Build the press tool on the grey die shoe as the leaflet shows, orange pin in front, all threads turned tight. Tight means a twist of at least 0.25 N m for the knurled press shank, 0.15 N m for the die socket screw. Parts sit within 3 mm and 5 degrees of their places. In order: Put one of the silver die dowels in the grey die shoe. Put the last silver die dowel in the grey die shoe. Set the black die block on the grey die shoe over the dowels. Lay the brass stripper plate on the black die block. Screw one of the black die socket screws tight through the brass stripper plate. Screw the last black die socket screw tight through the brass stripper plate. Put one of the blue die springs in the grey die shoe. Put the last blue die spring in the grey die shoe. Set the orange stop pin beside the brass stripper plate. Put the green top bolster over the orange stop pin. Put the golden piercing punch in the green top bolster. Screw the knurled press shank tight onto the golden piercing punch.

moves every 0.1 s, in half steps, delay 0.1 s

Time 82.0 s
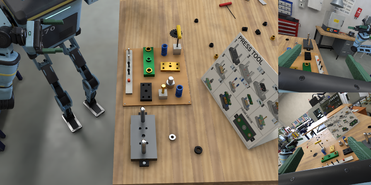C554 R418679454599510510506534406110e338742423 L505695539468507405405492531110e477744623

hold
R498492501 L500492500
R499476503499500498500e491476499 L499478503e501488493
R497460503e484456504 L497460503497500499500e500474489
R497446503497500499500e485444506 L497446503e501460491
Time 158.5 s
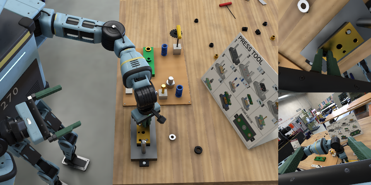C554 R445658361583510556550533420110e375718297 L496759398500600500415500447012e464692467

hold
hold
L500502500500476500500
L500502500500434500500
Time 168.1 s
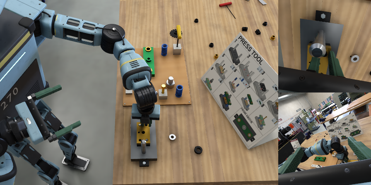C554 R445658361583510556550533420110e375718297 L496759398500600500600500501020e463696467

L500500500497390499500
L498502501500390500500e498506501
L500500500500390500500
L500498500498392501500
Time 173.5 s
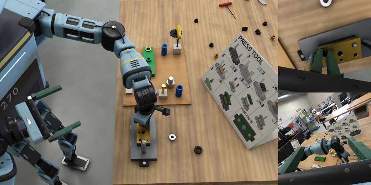C554 R445658361583510556550533420110e375718297 L496759398500600500451500413012e464693467

L500500500500500500509
hold
hold
L500500500500492500500
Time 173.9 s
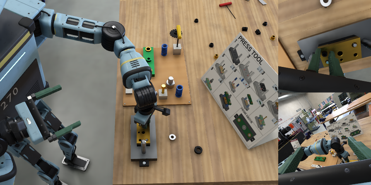C554 R445658361583510556550533420110e375718297 L496759398500600500450500413021e464693467

L500500500500454500500
L500500500500412500500
L500500500498394501500e500502500
L500500500498392501500
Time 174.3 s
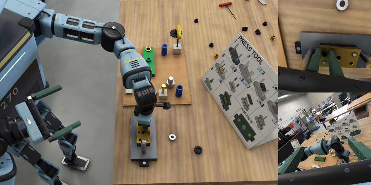C554 R445658361583510556550533420110e375718297 L496759398500600500493500400021e464694467

L500498500500392500500
L500500500500392500500
L500500500499390498500e500504500
L500502500498390501500
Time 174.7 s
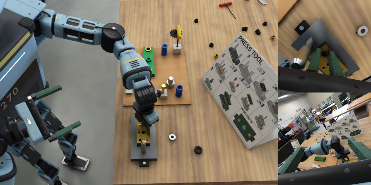C554 R445658361583510556550533420110e375718297 L496759398500600500569500427021e463695467

L500500500498392501500
L500500500500392500500e497504499
L499500498500392500500
L500500500498390501500
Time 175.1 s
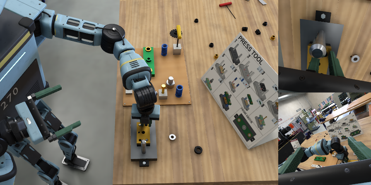C554 R444658361583510556550533420110e375718297 L496759398500600500600500501021e463696467

L500502500498390501500
L500500500499392498500e498504501
L500500500500392500500
L500500500498390501500
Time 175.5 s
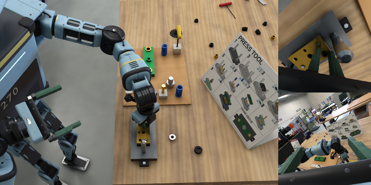C554 R445658361583510556550533420110e375718297 L496759398500600500567500574021e463698467

L500502500498392501500
L500500500497392499500e499506503
L500498500500390500500
L501500502500390500500
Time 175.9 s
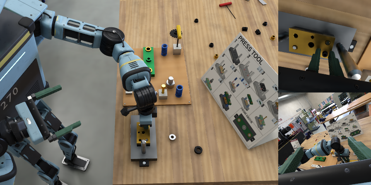C554 R445658361583510556550533420110e375718297 L496759398500600500491500600021e462700467

L500502500498392501500
L498500501497392499500e499510503
L500500500499392498500
L500500500498392501500
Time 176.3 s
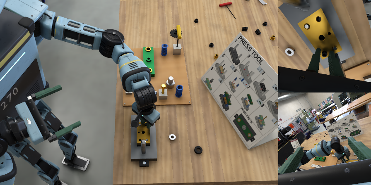C554 R445658361583510556550533420110e375718297 L496759398500600500420500560021e461702467

L500500500498392501500
L500500500500398500500e497508497
L500502500500436500500
hold
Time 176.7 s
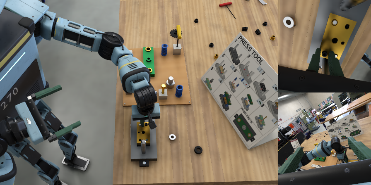C554 R445658361583510556550533420110e375718297 L496759398500600500401500489021e460705466

hold
L500500500500500500480
hold
hold
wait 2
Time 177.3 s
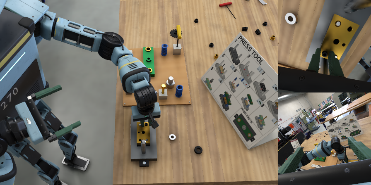C554 R445658361583510556550533420110e375718297 L496759398500600500401500485021e460705466

hold
hold
hold
L500500500500546500500
L500500500500592500500
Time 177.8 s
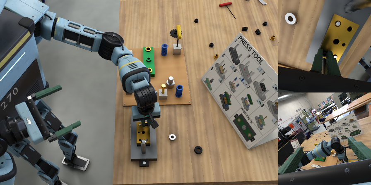C554 R445658361583510556550533420110e375718297 L496759398500600500401500485012e460705466

L500500500502606499500
L500500500502608499500e505484502
L499500498500608500500
L499500498500610500500
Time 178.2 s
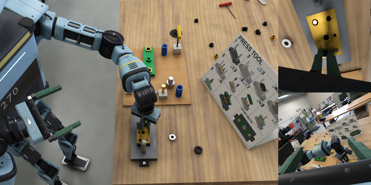C554 R445658361583510556550533420110e375718297 L496759398500600500417500556012e461703467

L500500500502610499500
L500500500502608499500e504484500
L500500500503608501500
L500500500503608501500
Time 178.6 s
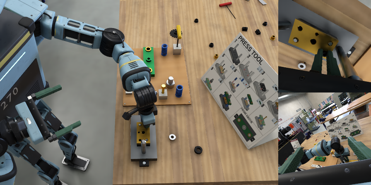C554 R445658361583510556550533420110e375718297 L496759398500600499486501599012e462701467

L498498501502608499500
L498498501502608499500
L500498500502610499500e506486498
L500498500502608499500
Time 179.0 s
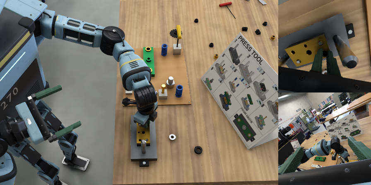C554 R445658361583510556550534420110e375718297 L496759398500600499563501578012e462699467

L500498500502608499500
L500498500504610498500
L500498500502610499500e504486498
L500498500502608499500
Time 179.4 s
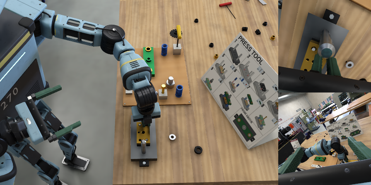C554 R445658361583510556550533420110e375718297 L496759398500600500600500506012e463697467

L500498500502608499500
L500500500502608499500
L500500500500608500500
L500500500500610500500e503488501
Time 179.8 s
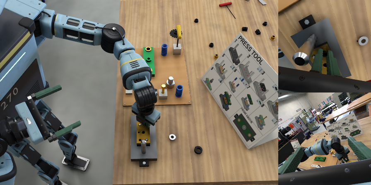C554 R444658361583510556550533420110e375718297 L496759398500600500572500431011e463695467

L500500500502610499500
L500500500502608499500
L502500499502610499500
L502500499500602500500
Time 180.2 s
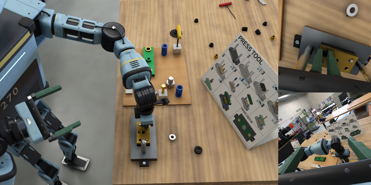C554 R444658361583510556550533420110e375718297 L496759398500600500499500400012e464693467

L500500500500564500500
L500500500500524500500
L500500500
hold
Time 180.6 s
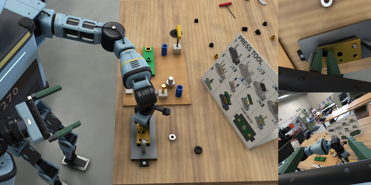C554 R445658361583510556550533420110e375718297 L496759398500600500451500413012e464693467

L500500500500508500500
L500500500500544500500e502490499
L500500500500576500500
L500500500500558500500
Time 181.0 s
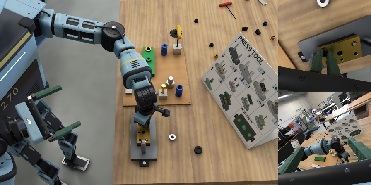C554 R445658361583510556550533420110e375718297 L496759398500600500439500421012e464692467

hold
hold
hold
L500500500500502500510
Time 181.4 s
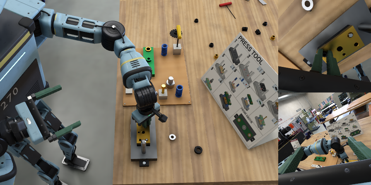C554 R445658361583510556550533420110e375718297 L496759398500600500421500438011e464692467

L500500500500502500509
hold
hold
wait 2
L500500500500454500500
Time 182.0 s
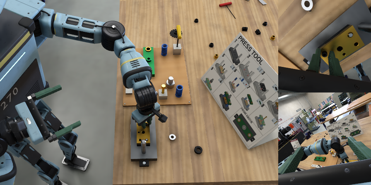C554 R445658361583510556550533420110e375718297 L496759398500600500421500439020e464692467

L500500500500406500500
L498500501500392500500e500502500
L500500500498392501500
L502500499497390499500
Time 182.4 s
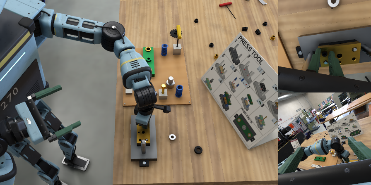C554 R445658361583510556550533420110e375718297 L496759398500600500475500403020e464693467

L500500500500390500500
L498500501500390500500e499502498
L500500500498390501500
L500500500498392501500
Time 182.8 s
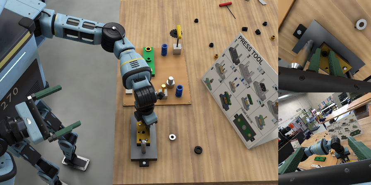C554 R444658361583510556550533420110e375718297 L496759398500600500555500416020e464694467

L500502500500398500500
L499500498500436500500
hold
hold
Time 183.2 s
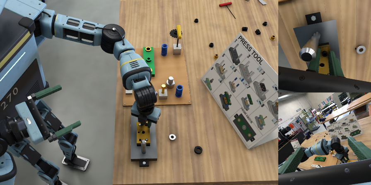C554 R445658361583510556550533420110e375718297 L496759398500600500592500462020e463696467

L500500500500500500480
hold
hold
L500500500
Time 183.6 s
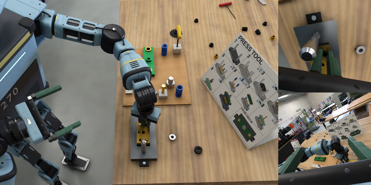C554 R445658361583510556550533420110e375718297 L496759398500600500592500462012e463696467

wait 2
L500500500500546500500e503490501
L500500500500582500500
L500500500500562500500
hold
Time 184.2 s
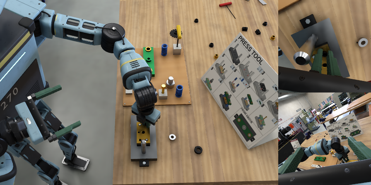C554 R445658361583510556550533420110e375718297 L496759398500600500577500436012e463695467

hold
hold
L500500500500500500510
L500500500500500500508
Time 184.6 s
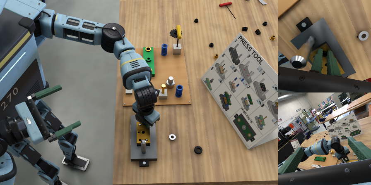C554 R445658361583510556550533420110e375718297 L496759398500600500570500429012e463695467

hold
hold
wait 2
L500500500499462498500
L500500500499422498500
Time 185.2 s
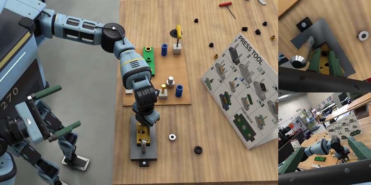C554 R445658361583510556550533420110e375718297 L496759398500600500573500431020e463695467

L500500500500408500500e499502498
L500498500498414501500
L500482500498448501500
L501464502500480500500
